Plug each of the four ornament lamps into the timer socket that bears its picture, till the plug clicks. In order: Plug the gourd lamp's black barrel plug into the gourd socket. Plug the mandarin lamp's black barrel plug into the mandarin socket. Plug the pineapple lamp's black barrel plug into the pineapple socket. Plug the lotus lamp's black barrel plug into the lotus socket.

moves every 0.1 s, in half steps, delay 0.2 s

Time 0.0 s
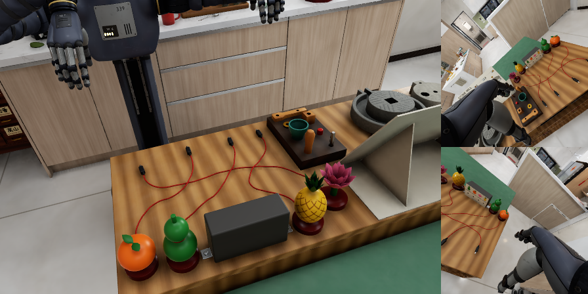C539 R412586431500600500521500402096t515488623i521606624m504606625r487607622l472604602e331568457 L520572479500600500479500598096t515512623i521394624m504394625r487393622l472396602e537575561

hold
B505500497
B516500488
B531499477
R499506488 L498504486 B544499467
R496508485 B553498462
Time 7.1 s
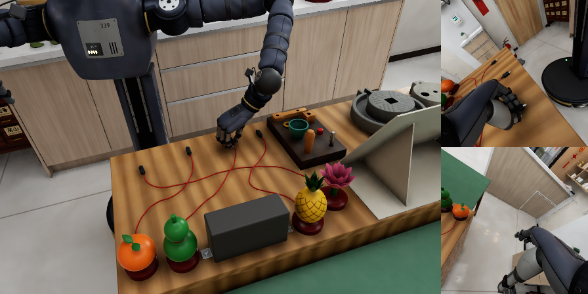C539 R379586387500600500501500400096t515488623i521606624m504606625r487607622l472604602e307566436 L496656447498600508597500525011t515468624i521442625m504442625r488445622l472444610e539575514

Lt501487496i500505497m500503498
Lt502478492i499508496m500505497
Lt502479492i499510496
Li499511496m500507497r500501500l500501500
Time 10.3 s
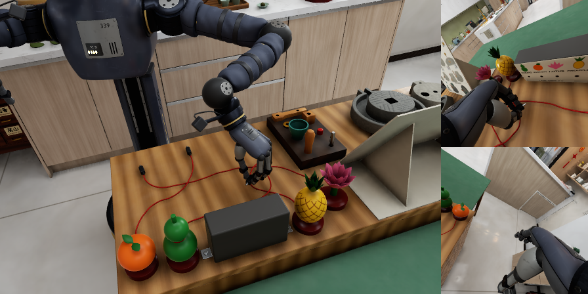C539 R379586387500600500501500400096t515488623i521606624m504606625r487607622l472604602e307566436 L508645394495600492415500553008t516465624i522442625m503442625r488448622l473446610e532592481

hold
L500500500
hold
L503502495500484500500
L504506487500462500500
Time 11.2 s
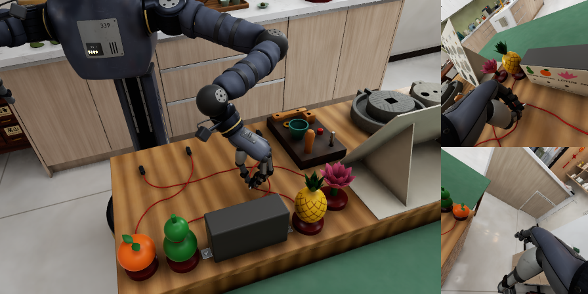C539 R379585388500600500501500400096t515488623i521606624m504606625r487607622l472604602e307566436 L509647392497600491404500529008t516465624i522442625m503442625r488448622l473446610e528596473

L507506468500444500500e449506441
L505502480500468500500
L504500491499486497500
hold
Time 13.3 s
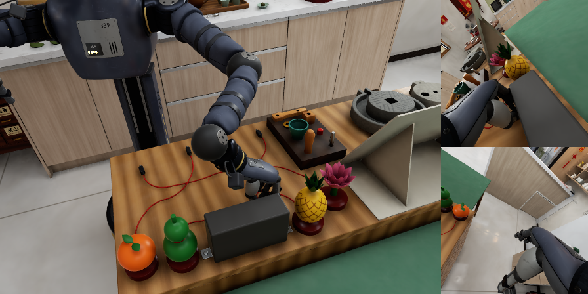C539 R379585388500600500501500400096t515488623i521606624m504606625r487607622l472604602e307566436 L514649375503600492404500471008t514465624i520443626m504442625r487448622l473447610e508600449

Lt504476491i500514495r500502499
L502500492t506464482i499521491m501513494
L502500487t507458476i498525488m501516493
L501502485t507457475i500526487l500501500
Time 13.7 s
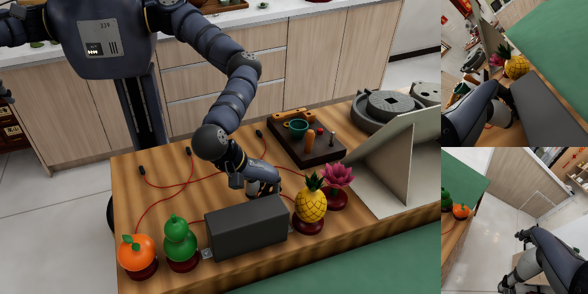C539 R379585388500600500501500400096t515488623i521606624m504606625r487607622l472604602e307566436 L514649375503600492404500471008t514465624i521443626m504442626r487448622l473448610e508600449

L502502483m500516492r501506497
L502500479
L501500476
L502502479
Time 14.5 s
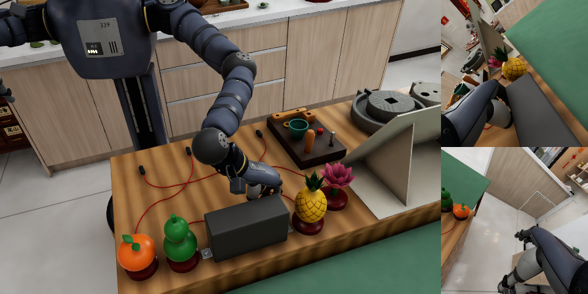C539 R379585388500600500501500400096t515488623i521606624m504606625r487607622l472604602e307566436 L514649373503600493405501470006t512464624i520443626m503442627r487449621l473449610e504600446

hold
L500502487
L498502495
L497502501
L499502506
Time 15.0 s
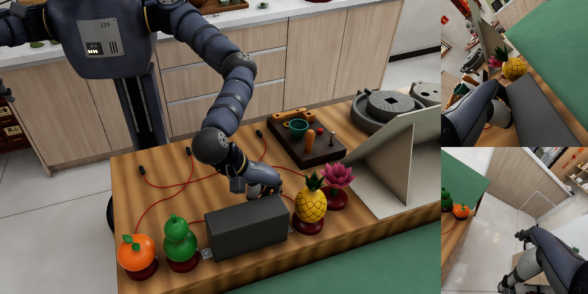C539 R379585388500600500501500400096t515488623i521606624m504606625r487607622l472604602e307566436 L514649373503600492405500470006t512463624i520442626m503442627r487450621l473449610e505600447

L497502505
hold
R502500501 L498500504
hold
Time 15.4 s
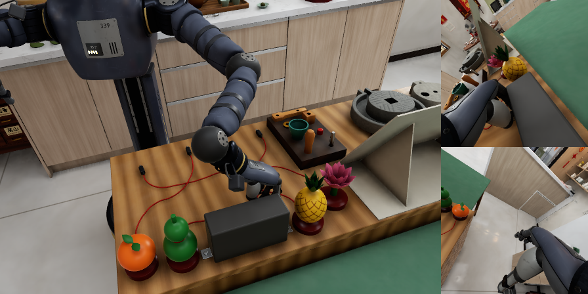C539 R379586387500600500501500400096t515488623i521606624m504606625r487607622l472604602e306566436 L514649373503600491404500471006t514463624i521442626m503442626r487451621l473449610e507600448

hold
Lt507458477i498526488m502516493l500501500
L499502502t505469485i499517492m501509495r500496500l498495501
Lt502495497i500498498m500494498r499483502l498487501
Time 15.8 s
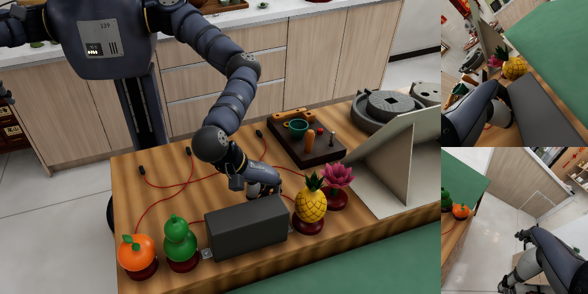C539 R379586387500600500501500400096t515488623i521606624m504606625r487607622l472604602e307566436 L514649373503600491404500471006t514464624i521442626m503442626r487452620l473449610e507600449

L501500503t501516501i500486499m500488499r498474502l500477500
R497500501 L500494504t501521501i500483499m500483499r500483501l501481499
L498484508t500522501i499484500r501489500
L491474513t500509500i499494500m500494500r502495499l501493499
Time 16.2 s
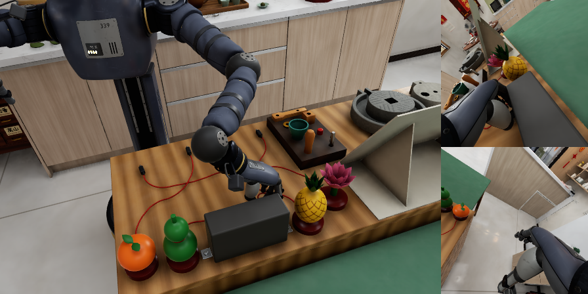C539 R379586387500600500501500400096t515488623i521606624m504606625r487607622l472604602e307566436 L514649374503600492404500471021t515470624i521434625m504434625r486432622l471432610e507600449

L485466521500504500500t500501500
L473462536500516500500r500498500e534486526
L464466549500528500500t500498500e547486541
R502498501 L457474559502548501500
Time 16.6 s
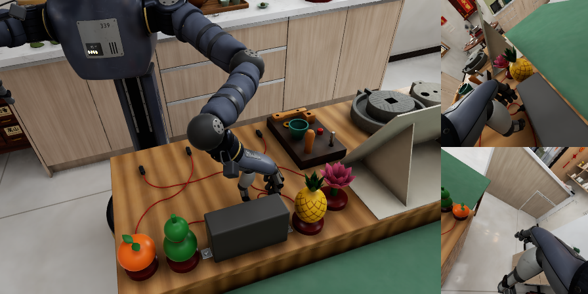C539 R379586387500600500501500400096t515488623i521606624m504606625r487607622l472604602e307566436 L512643377503600491404500473044t515483624i521424625m504424626r488425621l472422609e510599451

L452482565502566501500
L451488567502580501500
L449494566502588501500
L449498566500592500500
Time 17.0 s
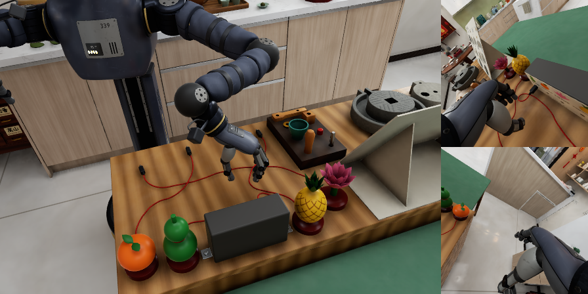C539 R379586387500600500501500400096t515488623i521606624m504606625r487607622l472604602e307566436 L502638390499600491401500513043t515482624i521424625m504424626r487424622l472422609e521597462

L447500565499594502500
L447500565501594503500
L450502564502592501500
L448504564500592500500
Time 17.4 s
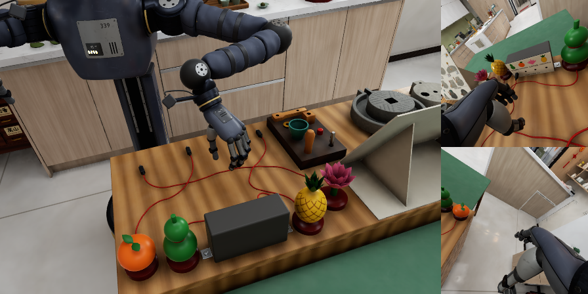C539 R379586387500600500501500400096t515488623i521606624m504606625r487607622l472604602e307566436 L490638404494600494432501573043t515482624i521424625m504424626r487424622l472422609e532592481

L448506564499592502500
L451506563501592503500
L453506559501592503500
L456508552499590502500
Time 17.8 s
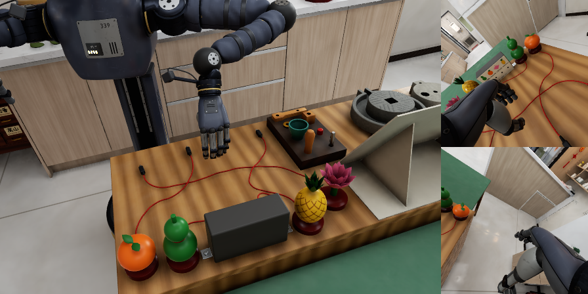C539 R379586387500600500501500400096t515488623i521606624m504606625r487607622l472604602e307566436 L479639419492600500494500600043t515482624i521424625m504424626r487424622l472422609e538583500

L462508544499588502500
L469508536500586500500
L474508530499584502500
L479508525501576503500
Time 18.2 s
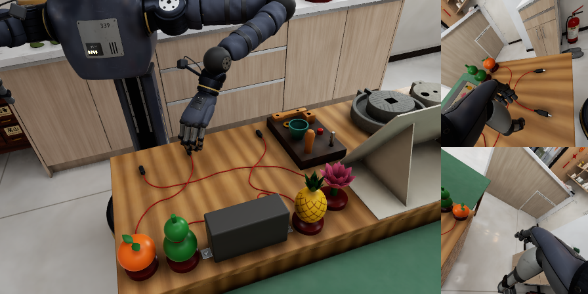C539 R379586387500600500501500400096t515488623i521606624m504606625r487607622l472604602e307566436 L470640431494600505558499582043t515482624i521424625m504424626r487424622l472422609e539578507

L481508520502566501500
L487506513500550500500
L491504509500534500500
L497502505500518500500
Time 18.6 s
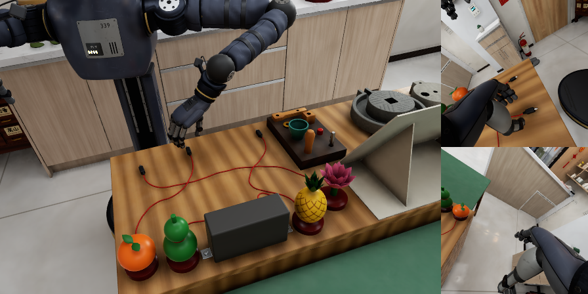C539 R379586387500600500501500400096t515488623i521606624m504606625r487607622l472604602e307566436 L465642436497600508591500540043t515482624i521424625m504424626r487424622l472422609e538582502

hold
hold
L499516502t500499500i500501500m500502500r500502500l500502500
L498534504t500495500i500504500m500505500r500505500l500505500
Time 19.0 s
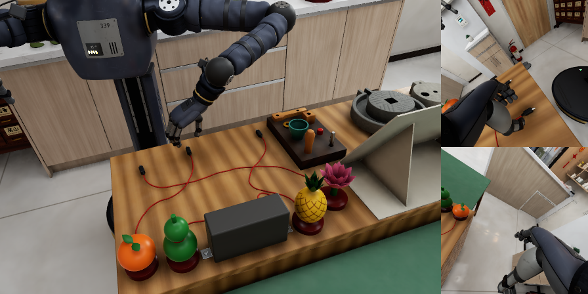C539 R379586387500600500501500400096t515488623i521606624m504606625r487607622l472604602e307566436 L465642437498600508596500530043t515482624i521424625m504424626r487424622l472422609e538584499

L497544505m500505500r500505500l500505500e500504496
L497546505t500496500i500504500m500506500r500505500l500505500e499502493
L498538504t500496500i500504500m500506500r500505500l500505500
L499530502t500496500i500504500m500506500r500505500l500505500
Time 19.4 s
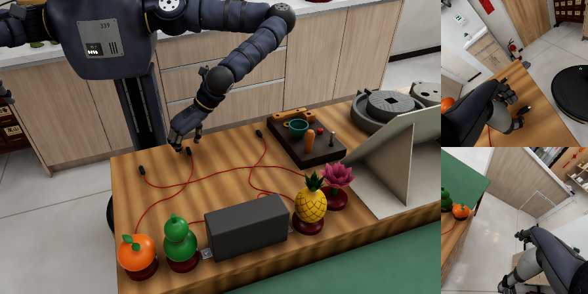C539 R379586387500600500501500400096t515488623i521606624m504606625r487607622l472604602e307566436 L464650438498600508595500530035t515478624i521428625m504429626r487429622l472427609e538585498

L499520502t500496500i500504500m500506500r500506500l500505500
L500512500t500496500i501504500m500506500r500506500l500505500
L500506500t500496500i501504500m500506500r500506500l500505500
Lt500496500i500504500m500506500r500506500l500505500
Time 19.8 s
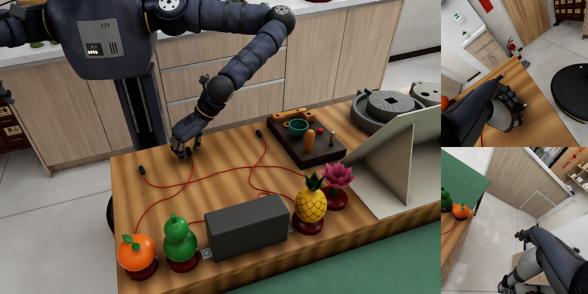C539 R379586387500600500501500400096t515488623i521606624m504606625r487607622l472604602e307566436 L464656438498600508595500530024t515474624i521433625m504437626r487436622l472433609e537586497

Lt500495500i500504500m500506500r500506500l500505500
Lt500495500i500504500m500506500r500506500l500505500
Lt499495500i500504500m500506500r500506500l500505500
Lt499500499i500504500m500500499r500505500l500505500
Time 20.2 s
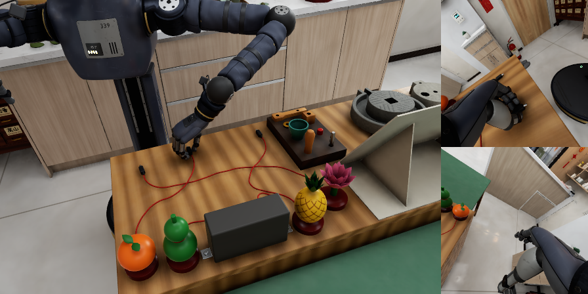C539 R379586387500600500501500400096t515488623i521606624m504606625r487607622l472604602e307566436 L464656438497600508595500530013t516469625i521438625m504444626r487443622l472439609e537587497

Lt499501499i500504500l501505500
Li500505500
Li500505500
Lt500494499i500501499m500502499r500499500
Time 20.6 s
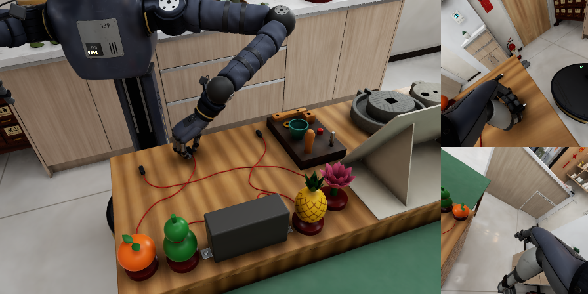C539 R379586387500600500501500400096t515488623i521606624m504606625r487607622l472604602e307566436 L464656438498600508595500530012t515470624i521442625m504444625r487449622l472445609e537587497

Lt501485497i499504498m500504499
Lt503478493i499507496m500505498
Lt502479493i499510496m501506498
Lt502480493i499513496m501508497r500502500l500501500
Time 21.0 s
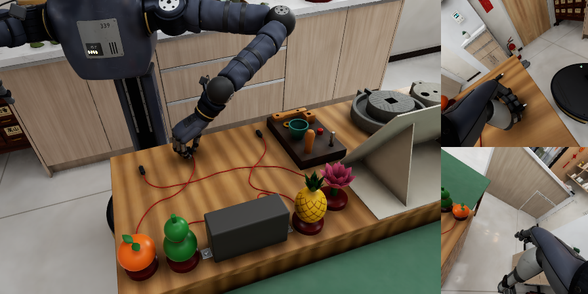C539 R379586387500600500501500400096t515488623i521606624m504606625r487607622l472604602e307566436 L464656438498600508595500530009t515467624i521443625m504444625r487448622l473446609e537587497

Li499513495
hold
hold
L500496500
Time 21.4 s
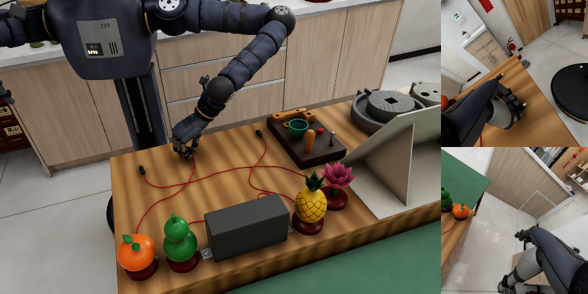C539 R379586387500600500501500400096t515488623i521606624m504606625r487607622l472604602e307566436 L464656438498600508595500530008t515466624i520443625m504444626r487450622l473447609e537587497

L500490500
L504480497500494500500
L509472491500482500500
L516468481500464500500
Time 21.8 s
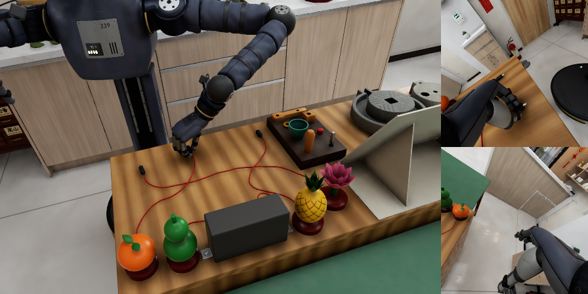C539 R379586387500600500501500400096t515488623i521606624m504606625r487607622l472604602e307566436 L464655438498600508595500530008t515466624i520443625m504444626r487450622l473447609e537586497

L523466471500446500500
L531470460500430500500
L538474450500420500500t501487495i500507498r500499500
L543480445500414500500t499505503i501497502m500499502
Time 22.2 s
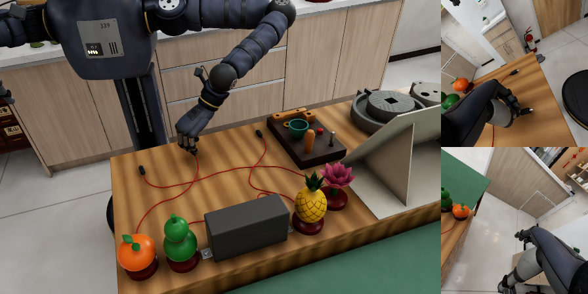C539 R379586387500600500501500400096t515488623i521606624m504606625r487607622l472604602e307566436 L468648433495600507581500559000t516457622i520448623m504450623r487450622l473447609e538582502

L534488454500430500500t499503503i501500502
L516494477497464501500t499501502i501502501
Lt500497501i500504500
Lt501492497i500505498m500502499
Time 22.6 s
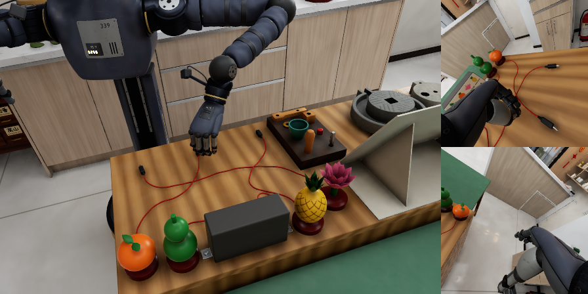C539 R379586387500600500501500400096t515488623i521606624m504606625r487607622l472604602e307566436 L476644423492600504540500592000t515460624i521446626m504449625r487449622l473447609e539580505

Lt502486494i499508496m500504498
L497500505500516500500t501492496i500503498m500500499r500496500l499496501
L496498513500538500500t501508500i500491500m500490500r500491500l497487501
L490496524500556500500t500522501i500483501m500479501r500482500l499482501
